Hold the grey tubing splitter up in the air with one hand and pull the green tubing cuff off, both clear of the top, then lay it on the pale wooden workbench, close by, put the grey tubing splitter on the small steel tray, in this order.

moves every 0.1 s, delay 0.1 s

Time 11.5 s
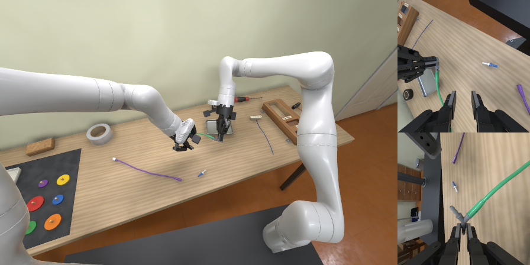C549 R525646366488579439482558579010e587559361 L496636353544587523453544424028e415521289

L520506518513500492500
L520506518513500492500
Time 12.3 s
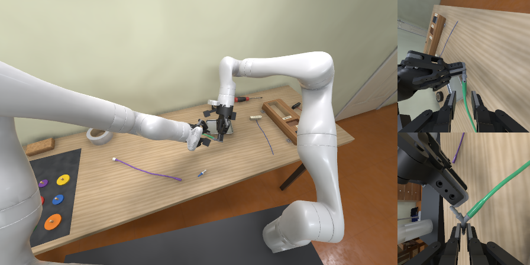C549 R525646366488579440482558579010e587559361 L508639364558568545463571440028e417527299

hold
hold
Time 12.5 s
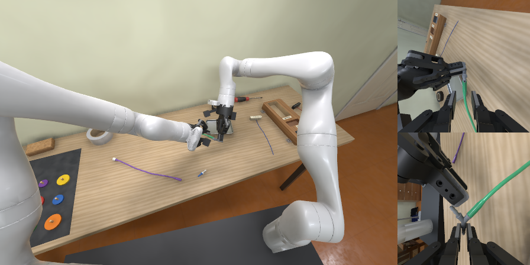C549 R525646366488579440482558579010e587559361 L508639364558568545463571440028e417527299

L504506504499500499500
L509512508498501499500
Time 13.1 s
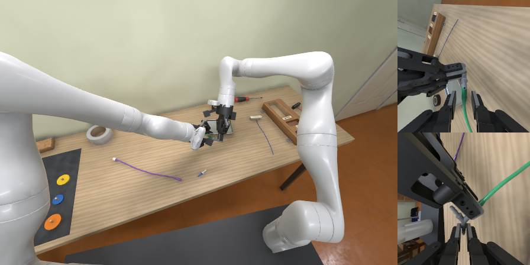C549 R525646366488579440482558579010e587559361 L513645368559568542463570438028e419533306

L501503502
hold
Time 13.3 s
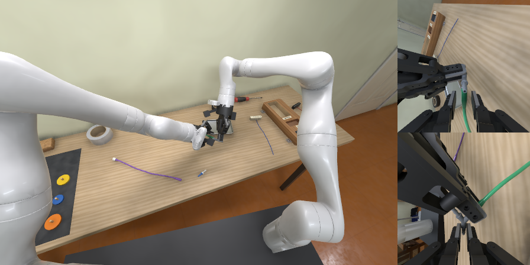C549 R525646366488579440482558579010e587559361 L513645368559569543463570438028e420533307

L500500500500500500472
hold
hold
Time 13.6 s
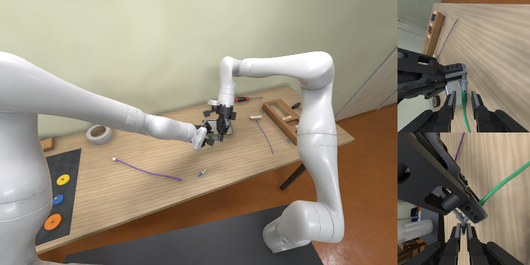C549 R525646366488579440482558579010e587559361 L513645368559569543463570438028e420533307

hold
hold
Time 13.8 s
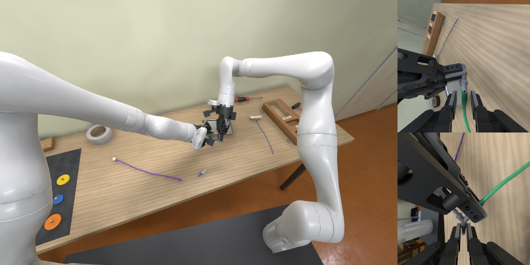C549 R525646366488579440482558579010e587559361 L513645368559569543463570438013e420533307

hold
hold
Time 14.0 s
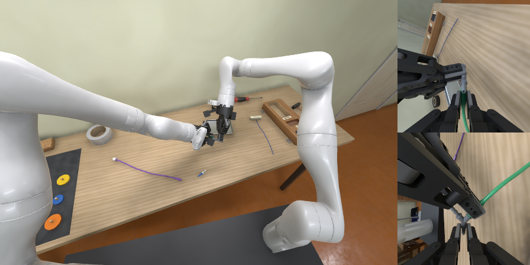C549 R525646366488579440482558579010e587559361 L513645368559569542463570438010e420533307

hold
L496500503
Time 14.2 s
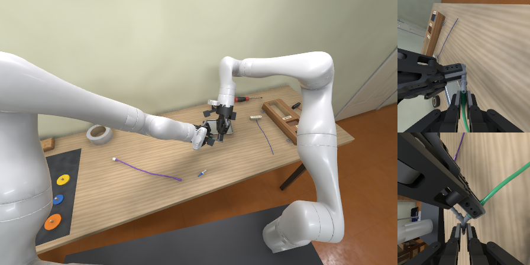C549 R525646366488579440482558579010e587559361 L513645368559569542463570438010e420533307

L492500505
L490500507
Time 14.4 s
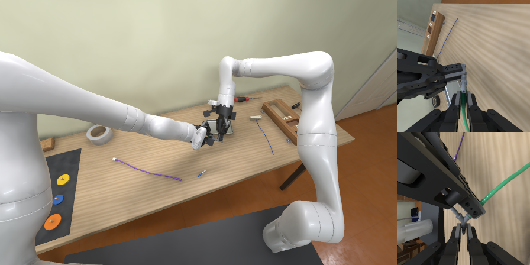C549 R524646366487579440482558580010e587559361 L513645369560568542463570439010e418534307

L489500508
hold
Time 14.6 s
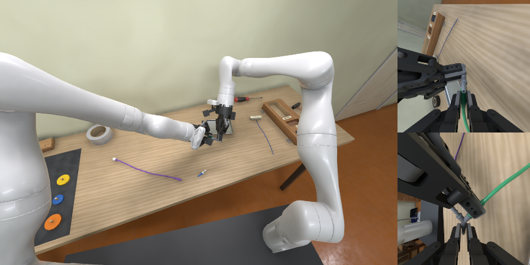C549 R524646367487579440482558580010e587559361 L512645369560568541463570439010e416534308

L490501507
hold
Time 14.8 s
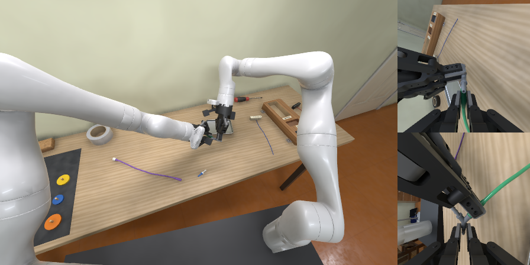C549 R524646367487579440482557580010e587559361 L512645369560568541463570439010e416534308

hold
R506501498497499501500 L491501507502498500500
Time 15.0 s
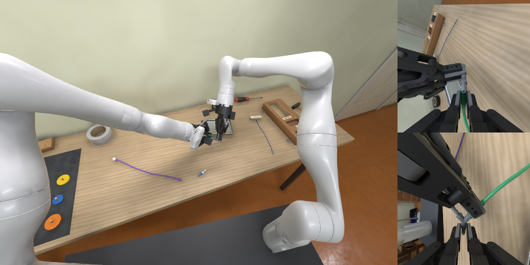C549 R524646367487579440482557580010e587559361 L512645369560568541463570439010e416535309

R506502498494499502500 L490501507505498498500
R505503498491500504500 L489502507508498496500
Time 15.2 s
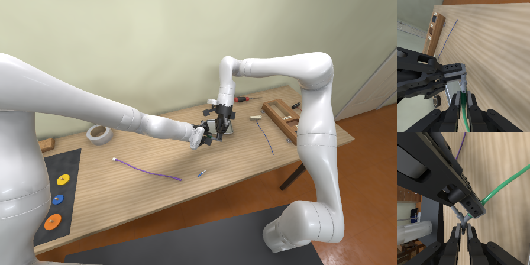C549 R524646367485576437480560578010e588562362 L512645369562566543464572441010e415535309

R504503497490500505500 L488501507510498495500e486512513
R506503497489499505500 L490501508511498494500
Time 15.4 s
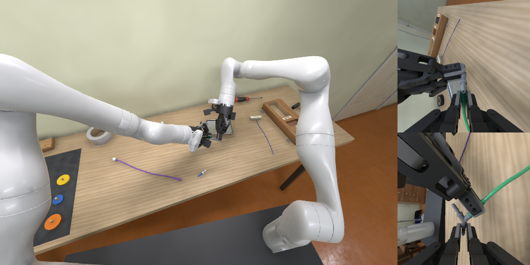C549 R524646367481571433478564574010e589566365 L511646369564560548467578446010e413538312

R505503497488499506500 L489501508512497493500
R505503497488499506500 L489501509512497493500
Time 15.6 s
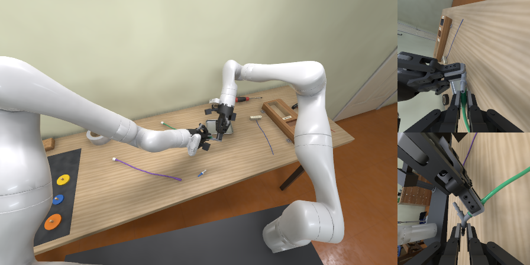C549 R524646367477565427475568569010e590572367 L511646369567552553472584453010e411542316

R505503497488499506500 L489501509511497494500
R505503497488499506500 L489501509511497494500
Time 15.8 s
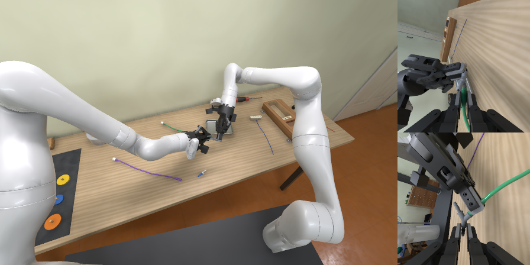C549 R524646367474558422471572563010e591578369 L511646369570544556476588460010e410546320

R505503497488499506500 L489501509511497494500
R505502497492499503500 L489501509507497496500
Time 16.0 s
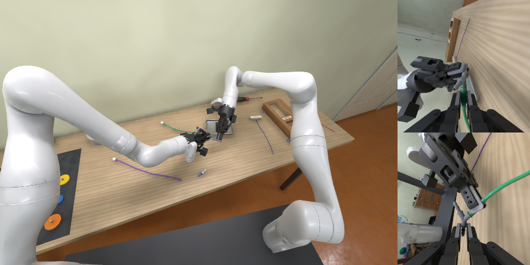C549 R524647367471550418467575557010e591584371 L511646369571537560481592467010e410551324

L490501508503497498500
L490500508
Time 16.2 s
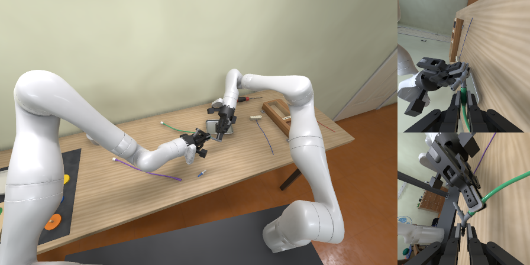C549 R524647367470548417467576556010e591585372 L511646369572534561483593468010e410553326

R505502497
hold
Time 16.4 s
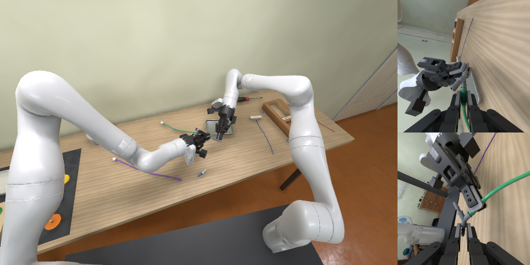C549 R524647367470548417467576556010e591586372 L511646369572534561483593469010e410554326

L490500509500498501500
R505501497501498498500 L490500509498498502500
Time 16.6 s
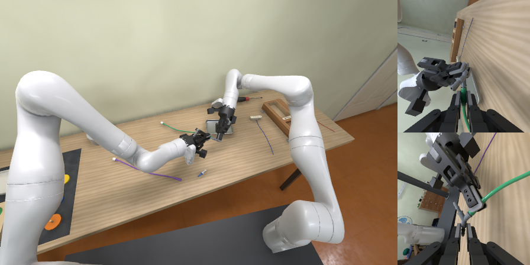C549 R524647367470548417467576556010e591586372 L511646369572534560482593468010e409553326

R505501497504498496500 L490500509496497504500
R505500497508498494500 L490500509493497506500
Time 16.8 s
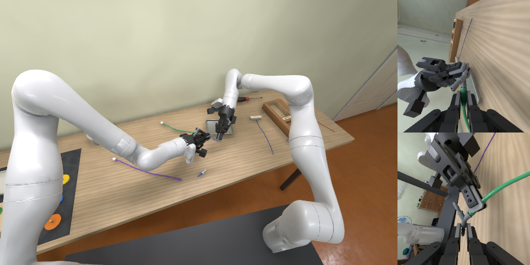C549 R524647367472550418468575558010e591583371 L510646369572538559480592465010e409551324

R506499497510498493500 L490499509491497507500
R505498497510498492500 L489499509490498508500
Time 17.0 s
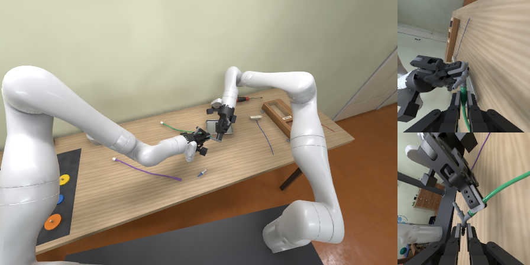C549 R524647367474558423472572563010e591578369 L510646370570545556476588459010e410546320

R505499498511498492500 L489499509489498508500
R505499498511498492500 L489499508489497508500
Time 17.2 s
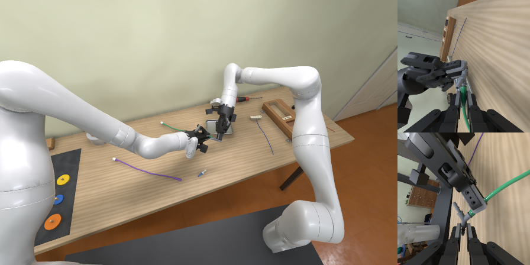C549 R524647367478565427475568569010e590572367 L510646370567553552471583452010e410542316

R506498497511498492500 L490499508490497508500
R506499497510499492500 L490499508489498508500
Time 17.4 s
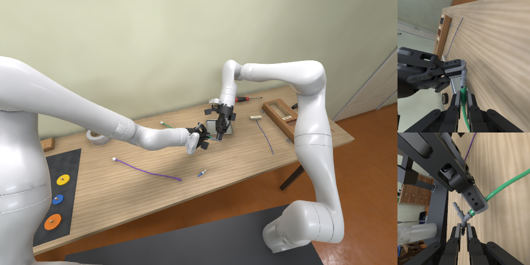C549 R524646367482572433478563574010e589565364 L510646370564560547467577446010e411538312

R505499498509499493500 L489499508490498507500
R505500498505498495500 L490499508495498505500
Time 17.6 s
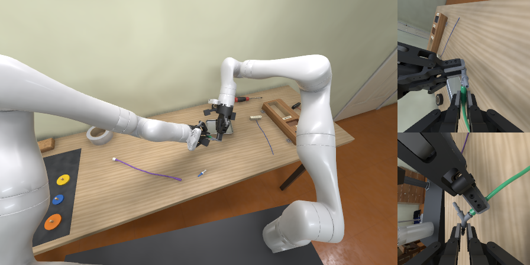C549 R524646367485578439481558579010e587560361 L510646370561567542463571440010e412536310

hold
hold
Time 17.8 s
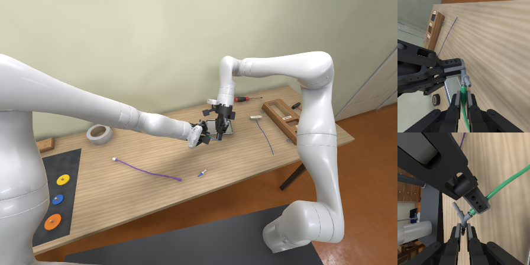C549 R524646367486579440481558580010e587559361 L510646370560569541462570439010e414535309

hold
hold
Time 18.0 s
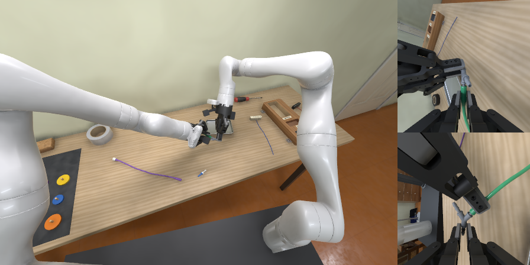C549 R524646367486579440481558580010e587559361 L510646370560569541462570439010e414535309

R506501497498499500500 L490500508502497499500
R506502497495500501500 L489501508505497498500
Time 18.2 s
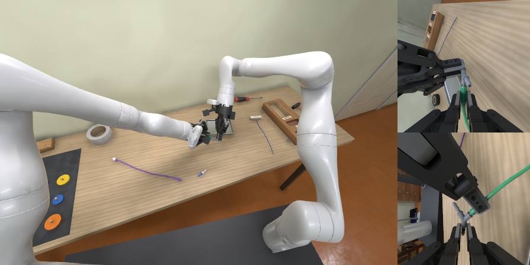C549 R524645367486578440481558579010e587559361 L510645370561568542463571439010e413535310

R505503497492500503500 L489501508508498497500
R505503497490499504500 L489501509509498495500
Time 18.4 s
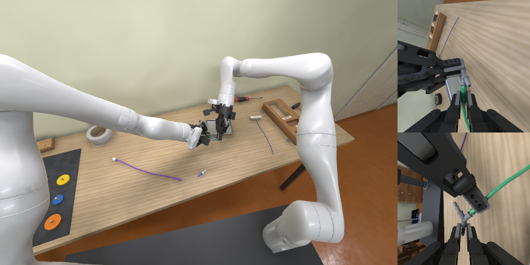C549 R524646367483575436480561577010e588563363 L510646370563564545465575443010e412536311

R506503497489499505500 L489501508510497494500
R505503497489499505500 L488501508511497494500e487515515
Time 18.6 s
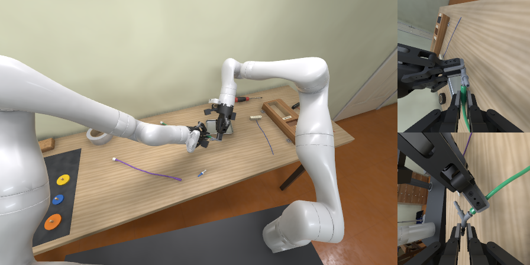C549 R524646367480569431477565572010e589568365 L509646370565557549469580448010e410539314

R505503497489499505500 L489501509510497494500e487518517
R503502498489499506500 L492501506510499494500e489520518
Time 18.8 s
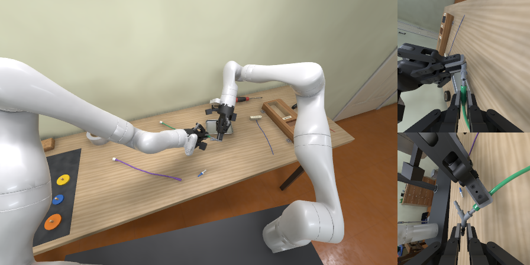C549 R525647366478563425474570567010e590573368 L506646373566550556474585454010e407543317

R500502499490500506500 L501500499510501494500e495522519
R500502499491500506500 L500501499510499494500e498523519
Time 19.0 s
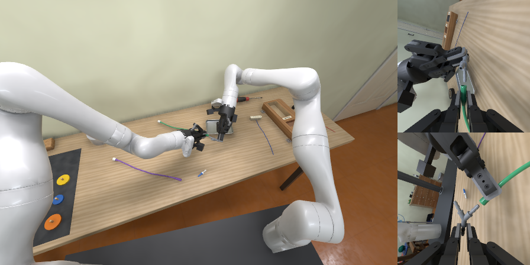C549 R525647366475556421471573561010e591579370 L506646372569543558477589461010e406547321

R500501500494500504500 L499501500506499496500
hold
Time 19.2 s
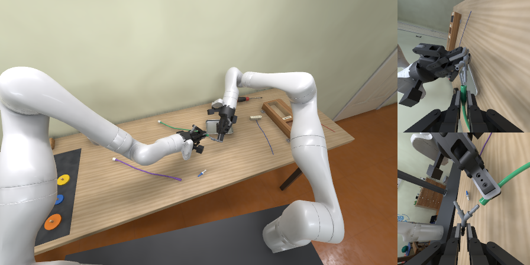C549 R525647366473551418468575557010e591583371 L506646372569538561481592465010e406551324

hold
hold
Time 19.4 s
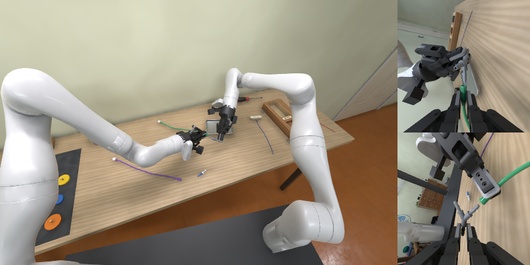C549 R525647366473551418468575557010e591583371 L506646372570538561481592465010e406551324

hold
hold
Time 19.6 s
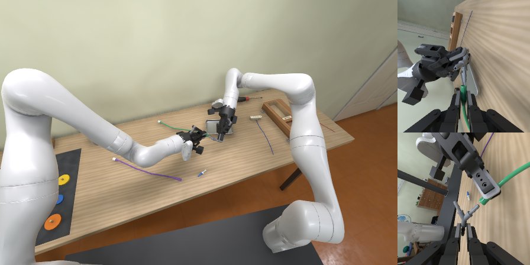C549 R525647366473551418468575557010e591583371 L506646372570538561481592465010e406551324

hold
hold
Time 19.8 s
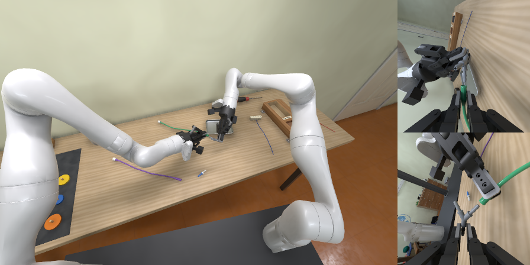C549 R525647366473551418468575557010e591583371 L506646372570538561481592465010e406551324

R503500504502500498500 L500502500497500502500
R506500508505500497500 L501504501493500505500
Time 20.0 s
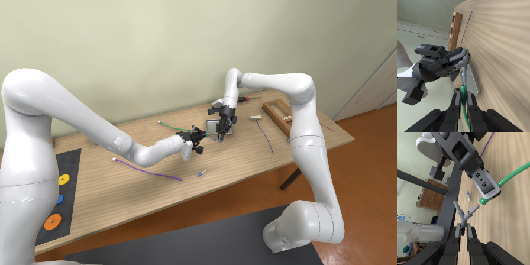C549 R526647367474552419469575558010e591582371 L506647372569540561480591464010e406550323

R508499511508499497500 L502506501490500507500e513477482
R509500513509499496500 L501506500489500509500
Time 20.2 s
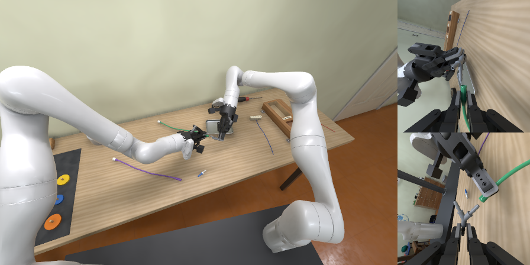C549 R527647369475557422470573562010e591579370 L507648373567547557476587457010e408546320

R507500515509500496500 L501507500488499510500
R505502515510500495500 L501506501488499509500
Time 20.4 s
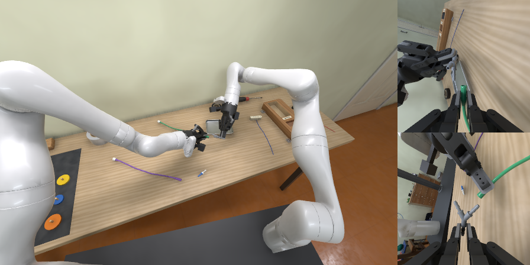C549 R529647372477563426472569567010e590576369 L507650373563556553470581450010e412541316

R504502515510499495500 L501506500488500509500
R503502514509499496500 L500506500488500509500
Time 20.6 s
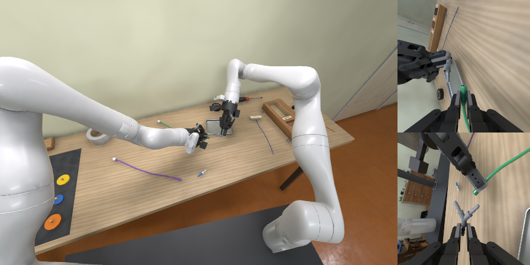C549 R530648376480569430475565572010e589573368 L507651373559565548465574443010e415538312

R503503514509500496500 L501506500488499509500
R502504514509500496500 L501506500488499509500
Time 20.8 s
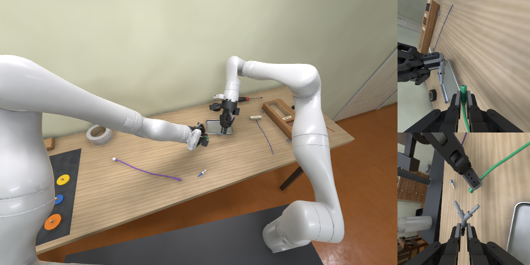C549 R531648379482574435476561576010e588571367 L507653373554573542461566436010e420536310

R501503515509500496500 L501505500488500509500
R502503515509500496500 L501506500489500509500
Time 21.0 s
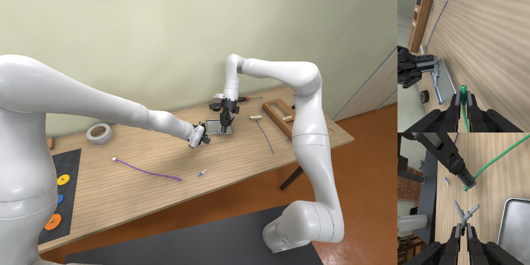C549 R531649382485579440478556580010e586569366 L507654373549580535457557430010e425535308

R502503515510500496500 L501506500489499509500
R501504514510499495500 L501507499488499509500
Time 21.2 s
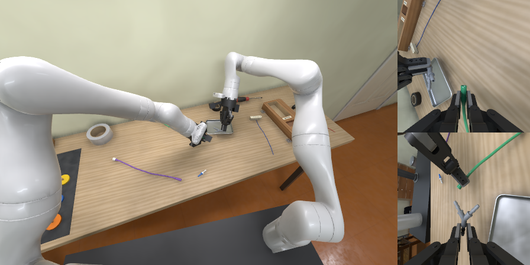C549 R532650385487583446480551584010e585566365 L508655373544585528454548426010e431536308

R501504515509499495500 L500507500488500509500
R501504516509500496500e496493497 L501507500488500509500
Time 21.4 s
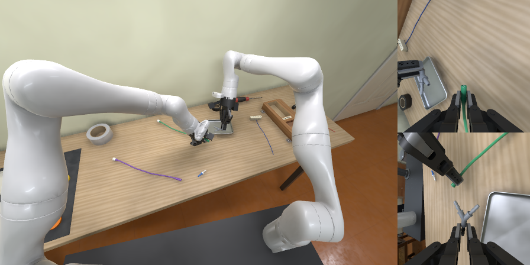C549 R532651389491587452481546587010e583564364 L508656373538590520451538422010e435538309

R501503516510500496500e498492496 L501508500488499509500
R500504514510499496500e496491495 L501508500489499509500
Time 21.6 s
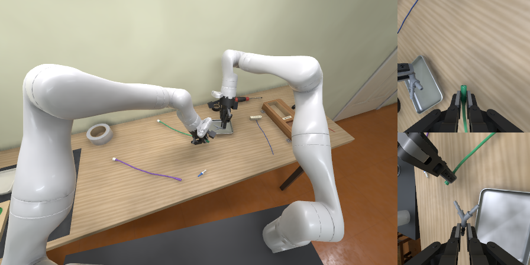C549 R532652392494590458483541590010e582563364 L508658373532594512449528418010e440542311

R500503514509499496500e494490495 L500508500489500509500
R502503515509500496500 L501509500488500509500
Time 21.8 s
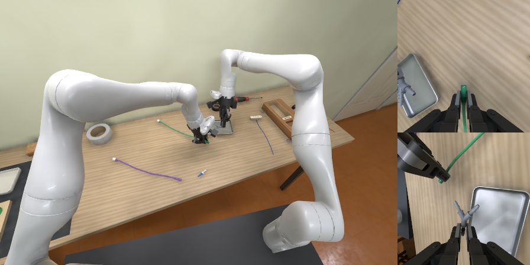C549 R532652395497593464483535592010e581561363 L508659373525597504448517416010e444547314

R502503516509500496500 L501511500489500509500
R501504516510500496500 L500514500491500507500
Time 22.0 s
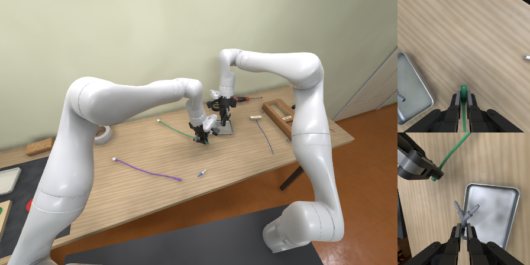C549 R533653399500596470484529594010e580560362 L508661373518598496447506415010e449554318

R501504516511500496500 L500514500494500504500
R500503514509499496500 L500512500
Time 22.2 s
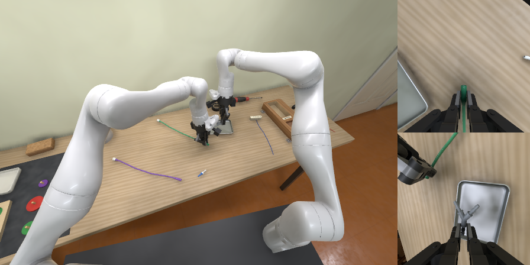C549 R533654403503598478485522596010e578557360 L508664373515598491447500415010e452559321

R500502511506499497500 L501509500500500500514
hold
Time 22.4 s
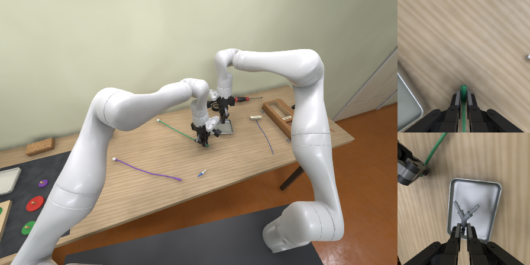C549 R533655405506598483485518597010e577557360 L508666373515598491447500415010e452560321

R501500502
R500500500501500500500
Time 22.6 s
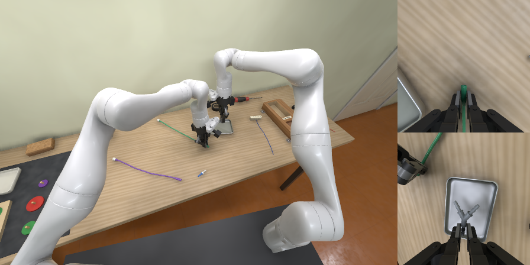C549 R533655406506598483485517597010e577556360 L508667373515598491447500415019e452560321

hold
hold
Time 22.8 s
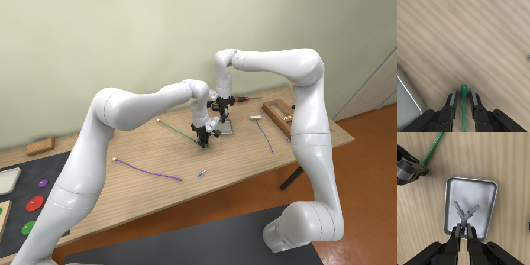C549 R533655406506599484485516597010e577556359 L508666373515598491447500415024e452560321

hold
hold
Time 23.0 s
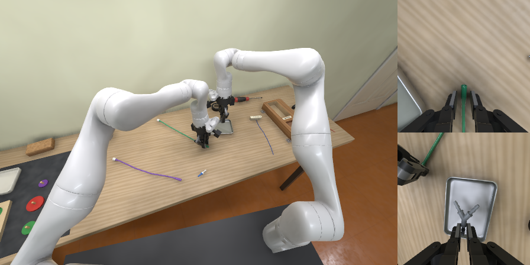C549 R533654406506599484485516597010e577556359 L508666373515598491447500415024e452560321

hold
R500501500 L500498500
